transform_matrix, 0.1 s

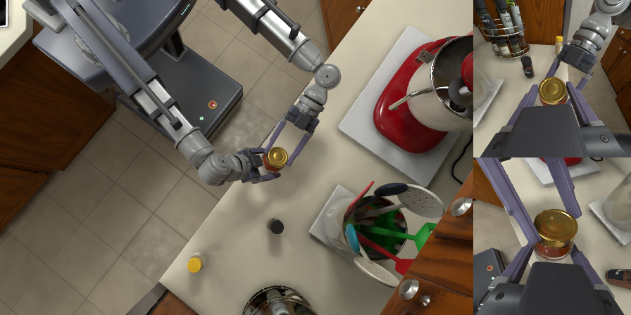R 653 -152 985, 42 53 -74, 83 -55 8, 69. L 657 -134 1053, 8 -89 -45, -99 -14 9, 58. Camera 650 -319 1887, -10 13 -99, 80 60 0
right matrix: 0.361 0.834 0.418 0.653 0.647 -0.546 0.532 -0.152 0.672 0.078 -0.736 0.985; gripper: 0.069
left matrix: 0.142 -0.987 0.081 0.657 -0.440 -0.136 -0.888 -0.134 0.887 0.090 -0.454 1.053; gripper: 0.058

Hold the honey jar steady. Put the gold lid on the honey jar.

right matrix: 0.280 0.911 0.303 0.652 0.676 -0.411 0.611 -0.152 0.681 0.034 -0.731 0.986; gripper: 0.059
left matrix: 0.025 -0.998 -0.051 0.657 -0.465 0.033 -0.884 -0.135 0.885 0.045 -0.464 1.050; gripper: 0.048
